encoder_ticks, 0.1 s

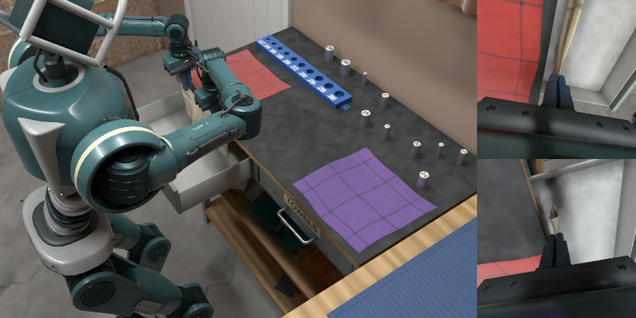R joints 79 -9 -96 67 -99 82 -13, 433 122 851, 0 0 -100, -100 -1 0, 2. L joints 56 61 -66 103 74 -87 -52, 438 321 852, 0 0 -100, -100 0 0, 2. Torso joints 388. Base. Camera -112 -950 1884, 35 62 -71, 84 -54 -6
2946,1950,959,2813,927,2981,1896,2,2689,2747,1297,3217,2887,1055,1460,2,388,0,0,2048

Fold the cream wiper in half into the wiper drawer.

2920,1939,942,2779,913,2957,1880,0,2665,2736,1287,3192,2865,1087,1448,0,388,0,0,2048
